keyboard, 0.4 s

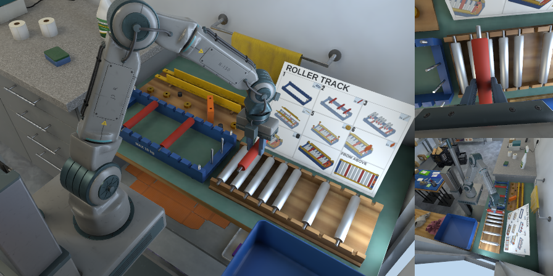R 154 769 736, 6 100 -4, 83 -7 -56, 27. Base. Camera 912, 1 70 71, 100 -1 0

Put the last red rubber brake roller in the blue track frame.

> a80 f8 w52 i1 j2 x27
